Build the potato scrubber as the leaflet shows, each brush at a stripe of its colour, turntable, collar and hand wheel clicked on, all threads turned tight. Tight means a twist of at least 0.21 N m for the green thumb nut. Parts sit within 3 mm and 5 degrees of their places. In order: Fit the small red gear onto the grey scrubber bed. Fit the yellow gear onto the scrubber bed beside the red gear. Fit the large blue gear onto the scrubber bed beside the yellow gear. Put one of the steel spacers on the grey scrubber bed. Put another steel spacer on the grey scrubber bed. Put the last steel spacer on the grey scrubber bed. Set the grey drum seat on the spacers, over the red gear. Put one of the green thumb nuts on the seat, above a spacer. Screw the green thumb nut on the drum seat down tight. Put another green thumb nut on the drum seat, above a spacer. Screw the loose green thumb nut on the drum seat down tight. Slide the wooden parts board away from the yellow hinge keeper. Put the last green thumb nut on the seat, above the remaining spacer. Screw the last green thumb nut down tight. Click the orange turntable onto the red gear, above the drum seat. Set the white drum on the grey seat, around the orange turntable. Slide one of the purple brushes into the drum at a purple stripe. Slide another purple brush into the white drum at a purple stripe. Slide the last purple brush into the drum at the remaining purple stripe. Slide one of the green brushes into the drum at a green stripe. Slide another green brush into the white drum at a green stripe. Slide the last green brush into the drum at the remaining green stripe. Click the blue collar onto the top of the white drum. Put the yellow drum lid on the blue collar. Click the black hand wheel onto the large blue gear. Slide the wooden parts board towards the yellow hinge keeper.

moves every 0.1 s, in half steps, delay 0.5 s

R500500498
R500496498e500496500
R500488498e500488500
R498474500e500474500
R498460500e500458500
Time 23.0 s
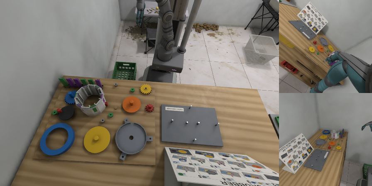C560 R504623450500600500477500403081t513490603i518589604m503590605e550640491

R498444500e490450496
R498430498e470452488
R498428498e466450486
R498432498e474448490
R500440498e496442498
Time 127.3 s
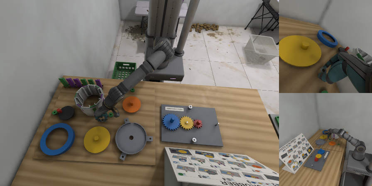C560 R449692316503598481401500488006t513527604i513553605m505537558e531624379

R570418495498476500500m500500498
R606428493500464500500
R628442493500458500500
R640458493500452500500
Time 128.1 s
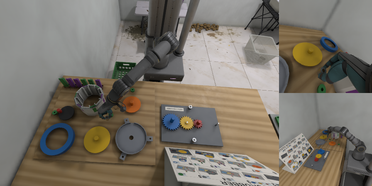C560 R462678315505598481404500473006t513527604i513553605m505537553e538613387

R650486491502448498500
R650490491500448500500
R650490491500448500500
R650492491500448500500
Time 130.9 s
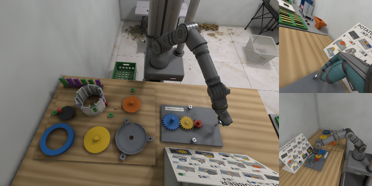C560 R609679307518598508541500409006t513527604i513553605m505537553e560609396

hold
R496498500
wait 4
R496502502498500502500
R496506504
R496510504
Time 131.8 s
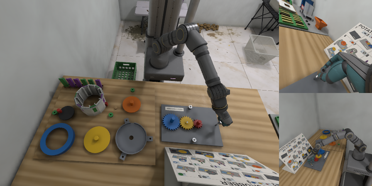C560 R609679307518598508541500409006t513527604i513553605m505537553e560609396

R496512502
R498512500500500502500
R498514500
R498514500
R498514500
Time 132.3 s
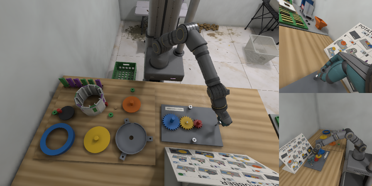C560 R608680307517598507541500409006t513527604i513553605m505537553e560609396

R498514500
R498514500
R498514500
R498514500
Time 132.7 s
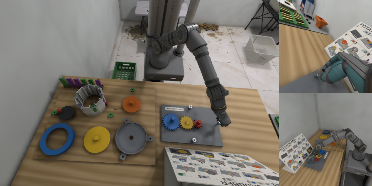C560 R608682308516598507541500409006t513527604i513553605m505537553e560610396

R498514500
R496514500
R496514500
R496514500
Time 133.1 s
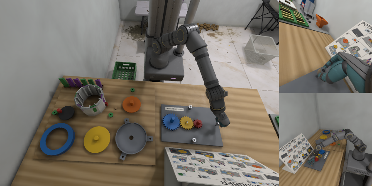C560 R608684308516598507541500409006t513527604i513553605m505537553e560610395

R498514500t503515495m500501499
R498514500
R498514500
R498514500
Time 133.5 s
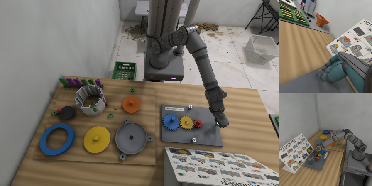C560 R608687308516598507541500409006t513527604i513553605m505537553e560611394

hold
hold
hold
hold
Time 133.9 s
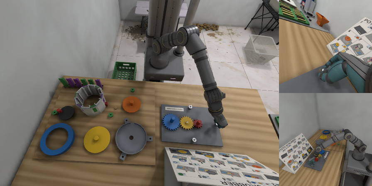C560 R608689308516598507541500409006t514527604i513553605m505538552e560611394

Rt501511496i502489496
Rt500504499i500496499
Rt500499500i500501500
Rt500499500i500501500
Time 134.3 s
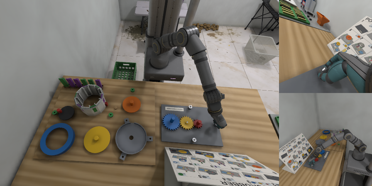C560 R608691308516598507541500409006t514527604i513552605m505538552e560612393

Rt500498500i500502500
Rt500498500i500502500
Rt500494500i500506500m500500501
Rt500491500i500508500m500499505
Rt499492500m500499507
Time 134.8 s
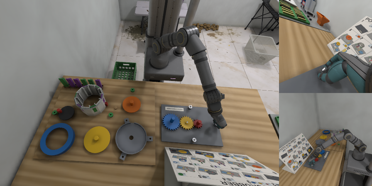C560 R608691308516598507541500409009t514525604i513554605m505538552e560612393

Rm500499505
Rm500500505
Ri500501500m500500504
hold
hold
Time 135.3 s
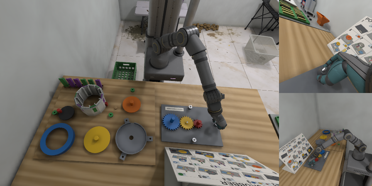C560 R608691308516598507541500409018t514518604i513561605m505537555e560612393

hold
R498486500
R498472500
R498460500
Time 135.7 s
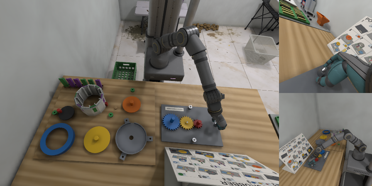C560 R608691308516598507541500409023t513515604i513563605m505537561e560612393

R500458500
R500468500
hold
hold
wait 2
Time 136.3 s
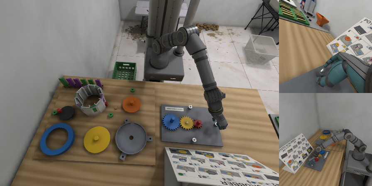C560 R608688308516598507541500409023t513515604i513564605m505537562e560611394

hold
Rt500497501i501504501m500500504
Rt500490501i502512501m499504519
Rt500481500i504520500m499519536
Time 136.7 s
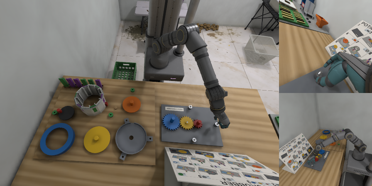C560 R608684308516598507541500409023t513515604i513564605m505537562e560610395

Rt500478498i505519499m500546538
Rt500483498i506515498m501548526
Rm501535508
Rt500496499m501517500
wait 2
